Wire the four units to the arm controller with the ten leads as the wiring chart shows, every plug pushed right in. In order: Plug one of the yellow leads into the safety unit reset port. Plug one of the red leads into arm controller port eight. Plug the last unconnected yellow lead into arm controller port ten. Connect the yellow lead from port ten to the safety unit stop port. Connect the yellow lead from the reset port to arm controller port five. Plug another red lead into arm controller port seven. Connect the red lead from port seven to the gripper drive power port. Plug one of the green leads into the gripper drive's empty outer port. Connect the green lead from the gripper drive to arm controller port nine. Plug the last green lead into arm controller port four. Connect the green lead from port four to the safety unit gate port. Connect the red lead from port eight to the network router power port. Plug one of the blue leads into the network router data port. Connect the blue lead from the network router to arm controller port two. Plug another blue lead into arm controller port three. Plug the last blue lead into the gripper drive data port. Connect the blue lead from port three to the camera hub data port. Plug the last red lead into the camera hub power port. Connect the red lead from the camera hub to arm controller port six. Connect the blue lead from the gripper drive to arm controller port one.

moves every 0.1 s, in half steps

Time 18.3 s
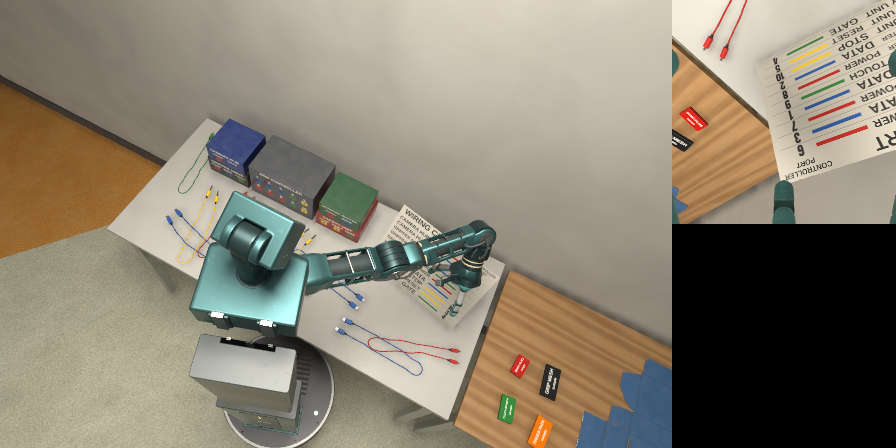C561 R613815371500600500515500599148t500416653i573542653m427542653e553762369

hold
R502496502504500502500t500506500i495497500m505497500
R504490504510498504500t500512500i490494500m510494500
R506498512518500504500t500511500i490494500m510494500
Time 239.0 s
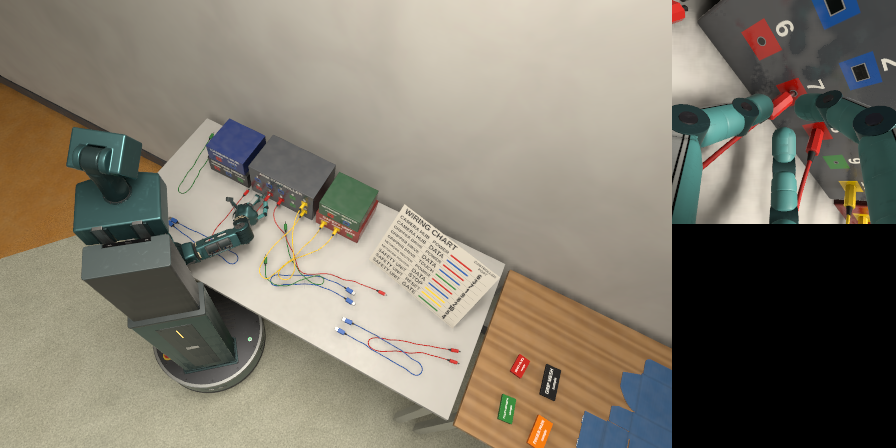C561 R450894489544534583584453474019t500482652i515509652m484509653e378866412

R504524508
R504522508
R502514506
hold
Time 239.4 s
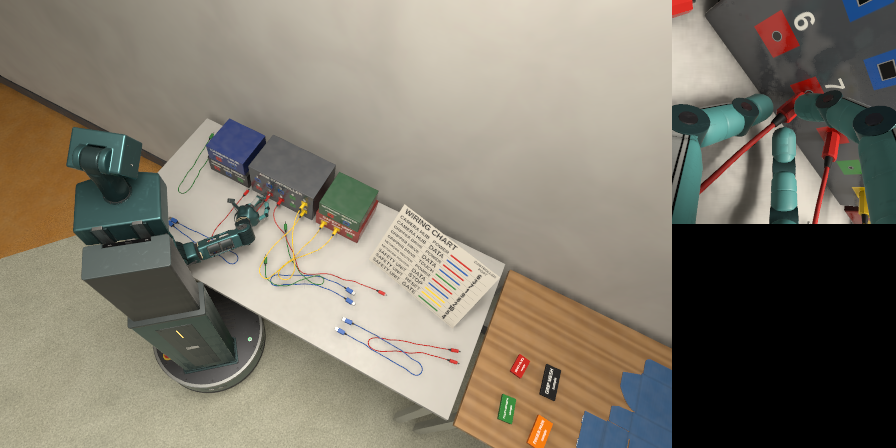C561 R451898491544534583584453474019t500482652i515509652m484509653e380866412

hold
Rt500502500i498499500m503498500
Rt500504500i496498500m505497500
Ri496497500
Rt500504501i495497500m505497500
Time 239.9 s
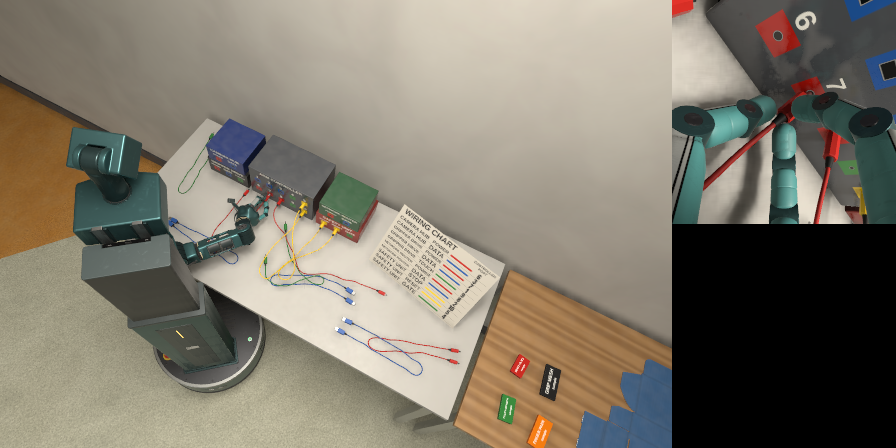C561 R451898491544534583584453474012t500485652i513507653m488507653e380866412

Rt500502500i499499499m501499499
Rt500503498i495497497m505497497
Rt500507497i491495495m510494495
Rt500509496i489494494m512493494
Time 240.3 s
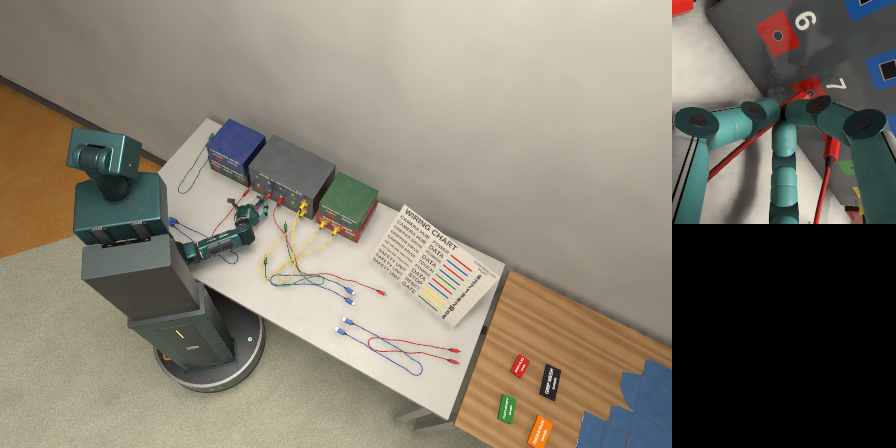C561 R451898491544534583584453474004t500488651i508504650m491505651e380866412

Rt500508497i492495496
Rt500504498i497498499m507496497
hold
R502496500
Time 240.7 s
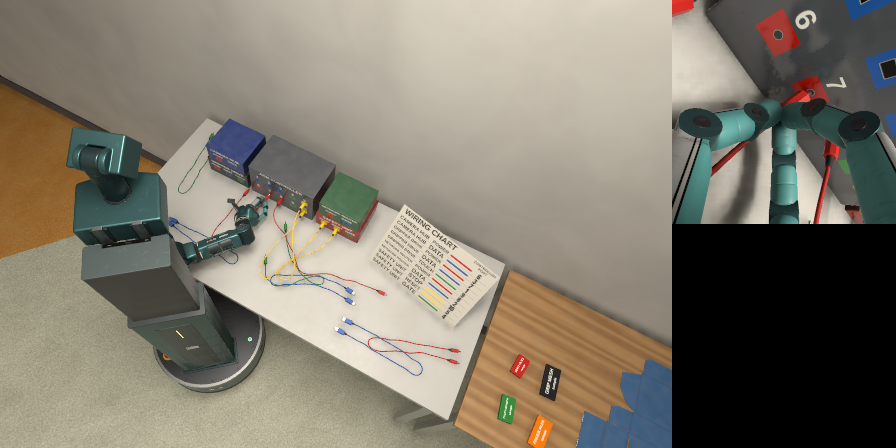C561 R451898491544534583584453474001t500490651i506503650m492505652e380866412

R504492498
R506490498
R506490498i497498499
R504490498
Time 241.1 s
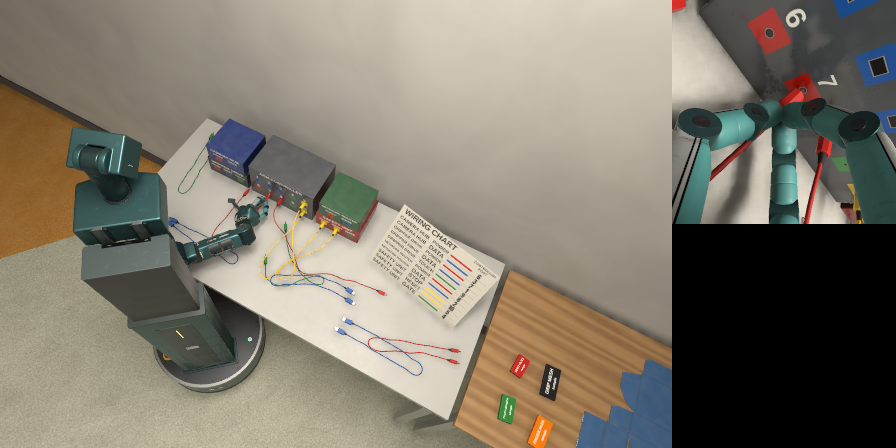C561 R451896490544534583584453474000t500490651i506503650m492504652e380866412

R504490498t500503499
R504492498t500499502i504502502m498501501
R504494500
R504498504t500499501
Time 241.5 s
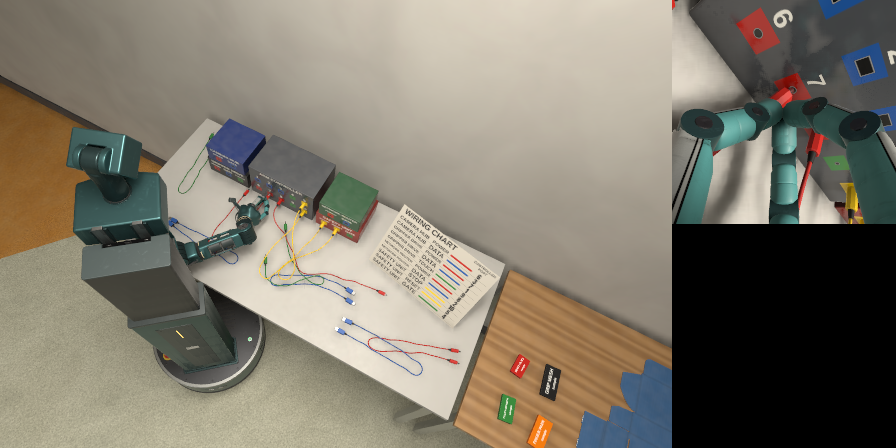C561 R452894490544534583584453474003t500489652i508505652m492505652e381866412

R504500508
R506500510
R506500512
R506500512
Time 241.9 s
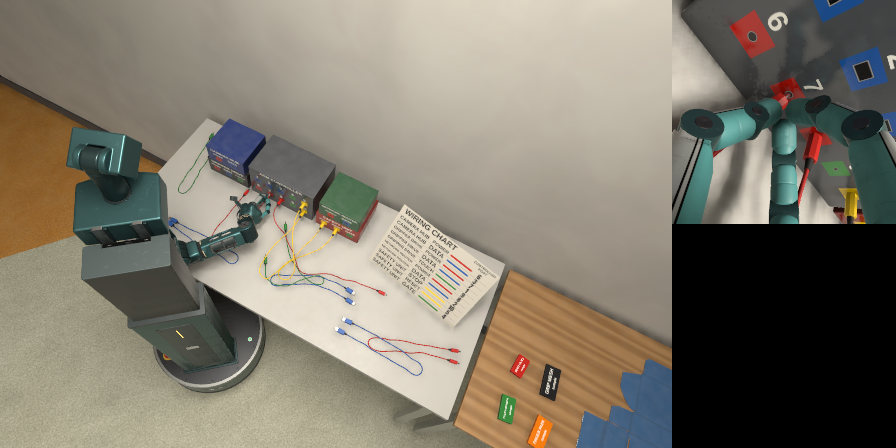C561 R454894492544534583584453474004t500489653i509505652m491505653e382865413

R504500510
R502500506
hold
hold
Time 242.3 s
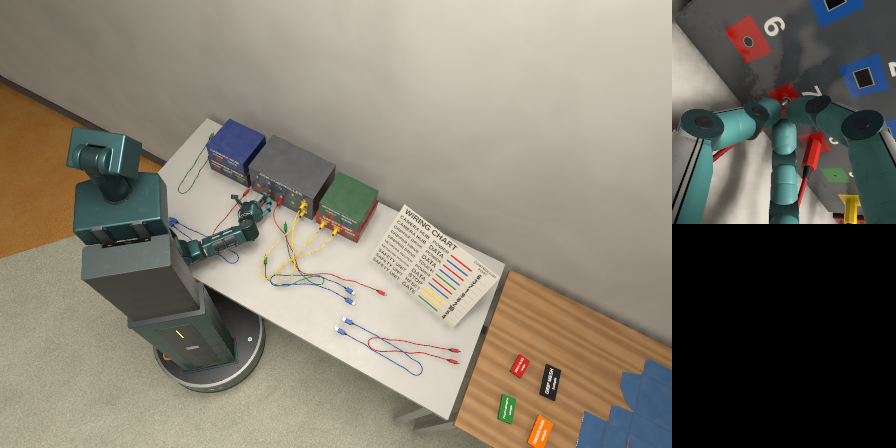C561 R454894493544534583584453474004t500489653i509505652m491505653e383865414

R496488492
R492478484500502500500t500497500i502501500m497502500
R484480482498508500500t500492500i507504500m492504500
R478488482498514502500t500491500i508505500m491505500
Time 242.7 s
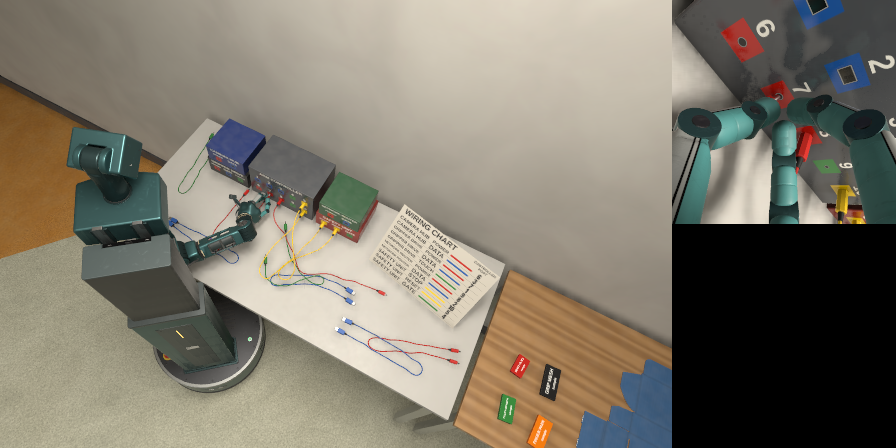C561 R453891491546534582584453473009t500486652i511506652m489506653e380866412

R476492483500518502500t500493500
R476492483500520500500
R480494486498516500500
R484496488498512500500
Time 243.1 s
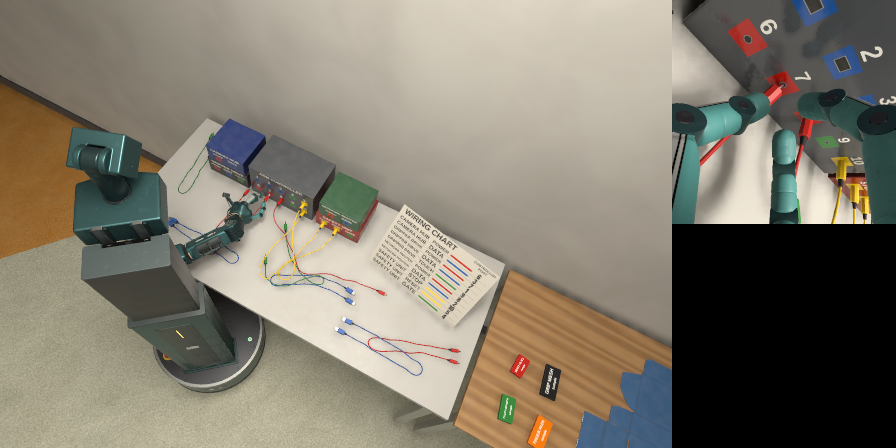C561 R448890487556536575580453462024t500479652i517510652m482510653e371865408

R492498494500508500500
R498498498
hold
hold
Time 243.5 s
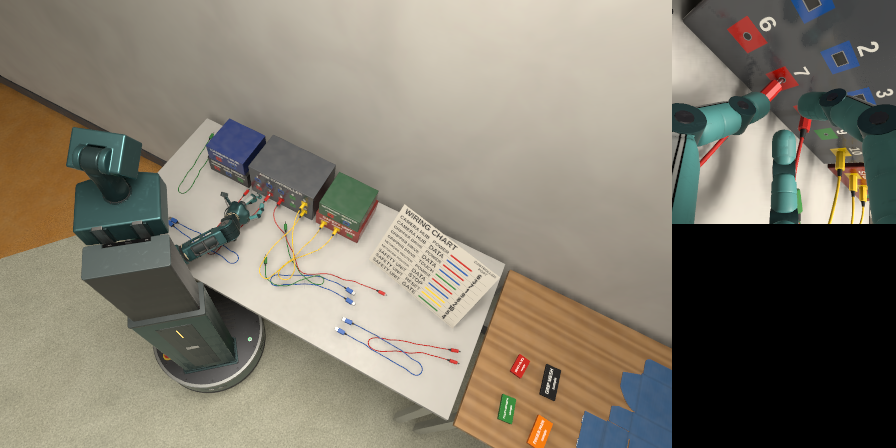C561 R447889486559536573578453459024t500479652i518510652m482510653e368865406

R508508514
R517514526500504500500
R523516532
R521516530500504500500
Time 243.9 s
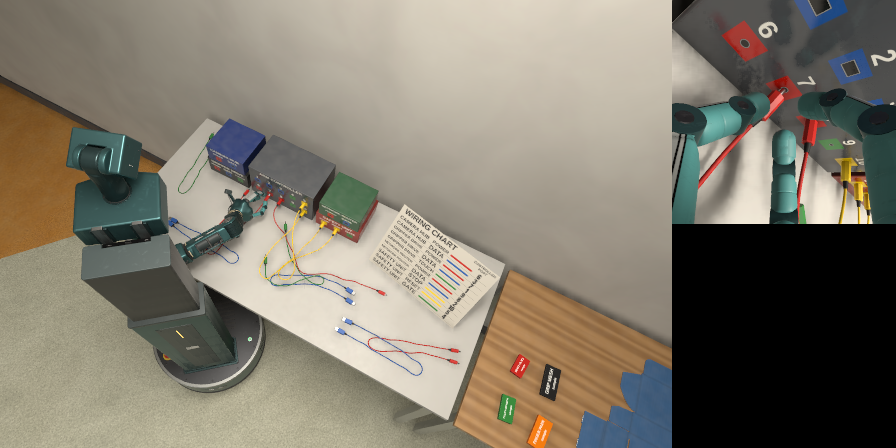C561 R450892491560536571578453458024t500479652i518510652m482510653e372865408

R514516520
R508516510
R506516506
R506516506
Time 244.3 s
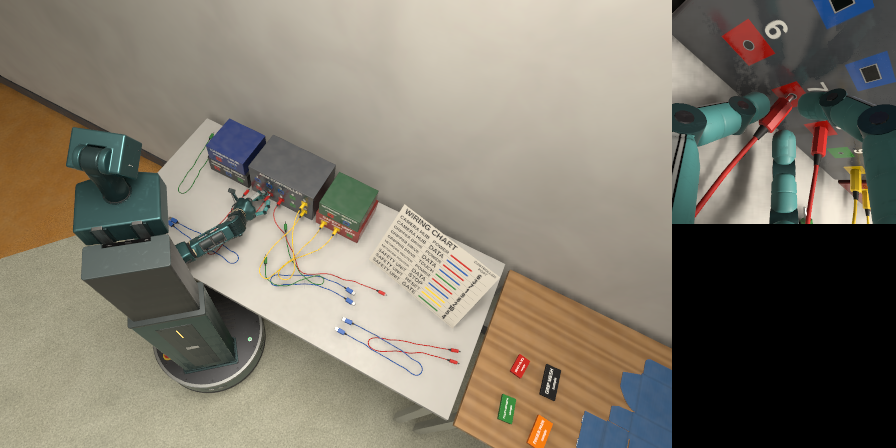C561 R452896494561536571577453457024t500479652i518510652m482510653e375866410

hold
R500504502
hold
hold
R502502498502496500500
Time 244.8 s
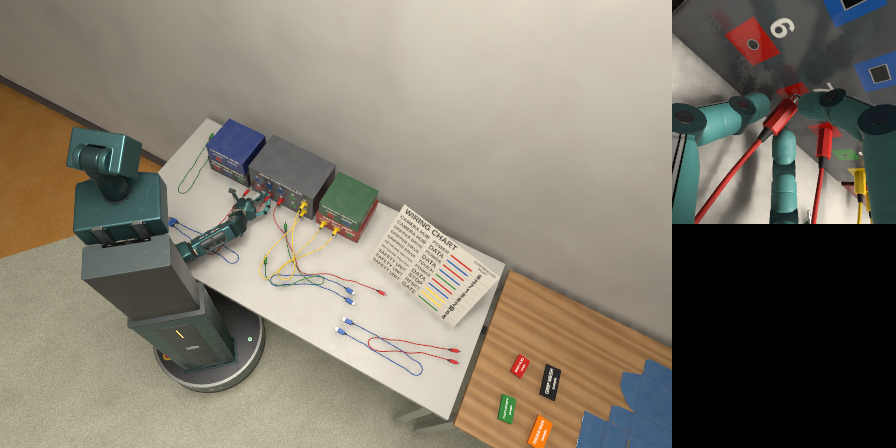C561 R453897494561536571577453457024t500479652i518510652m482510653e376866410

R502504496502494498500t500503500i498499500m503498500
R502504498502496498500t500505500i496498500m505497500
Rt500505500
Rt500505500i496498500m505497500
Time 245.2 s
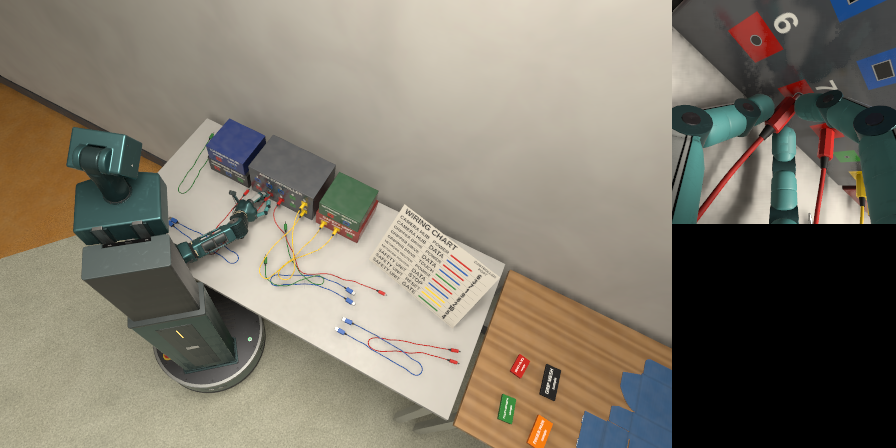C561 R453897494559534573578453459017t500483653i515509652m485508653e376866410

Rt500502499i497499499m503498498
Rt500505498i494497497m507496496
Rt500507496i492496495m510494494
Rm509495495
